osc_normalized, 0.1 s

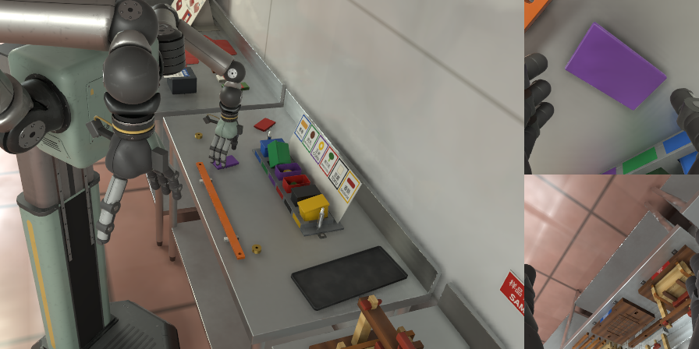R 455 -309 549, 0 0 -100, 0 100 0, 126, tips 0 -75 145, 23 74 147, 0 74 147, -23 74 147. L 100 556 54, 0 0 -100, -8 100 0, 101, tips 0 60 145, 23 -58 147, 0 -59 147, -23 -59 146. Base. Camera 901 -799 1101, -35 73 -58, 86 50 11

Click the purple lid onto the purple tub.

[0.000, 0.000, 0.000, 0.000, 0.000, 0.000, -1.00, 0.000, 0.000, 0.000, 0.000, 0.000, 0.000, 0.000, 0.000, 0.000, 0.000, 0.000, 0.000, 0.001, -0.001, 0.006, 0.000, 0.000, 0.217, -0.61, 0.000, 0.000, 0.000, 0.000, 0.000, 0.000, 0.000, 0.000, 0.000, 0.000, 0.000, 0.000, 0.000, 0.000, 0.000]
